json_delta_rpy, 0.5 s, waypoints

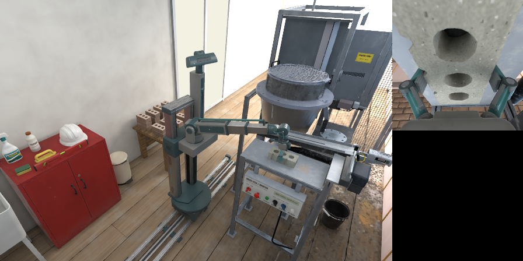R 771 167 1078, 19 2 -98, -8 100 0, 91. Base. Camera 1104 -1192 2127, -55 63 -55, 76 65 0

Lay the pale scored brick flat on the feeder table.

{"arm": {"position": {"x": -1.6, "y": 0.0, "z": 2.4}, "rotation": {"roll": 0.0, "pitch": -0.1, "yaw": 0.0}, "grip": 0.83}, "base": {"forward": 0.0, "left": -0.2, "turn_left": 0.0}}
